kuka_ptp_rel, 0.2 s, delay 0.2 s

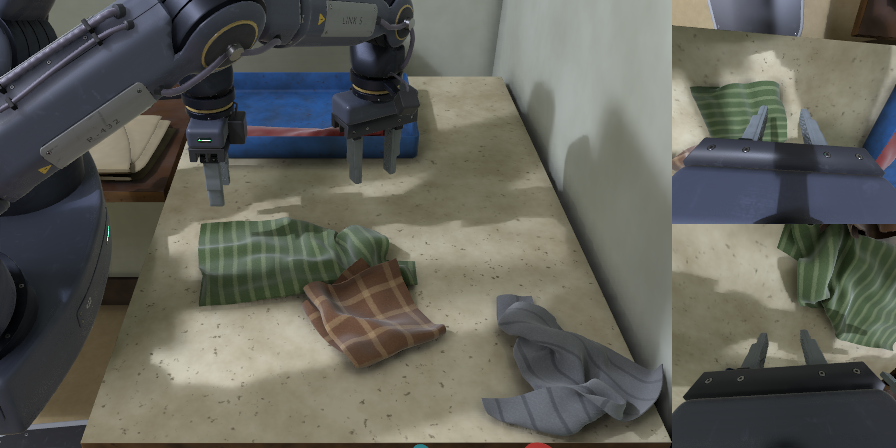R joints -28 73 15 50 -33 73 -64, 548 130 88, 0 0 -100, -93 -37 0, 46. L joints -19 28 -4 130 -34 32 39, 327 133 71, 0 -1 -100, 12 99 -1, 46. Torso joints 490. Base. Camera 398 -712 611, 9 80 -59, 99 -11 0

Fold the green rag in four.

R: PTP_REL {A1 0.39, A2 -0.05, A3 1.18, A4 0.96, A5 -1.12, A6 -0.27, A7 -6.71}
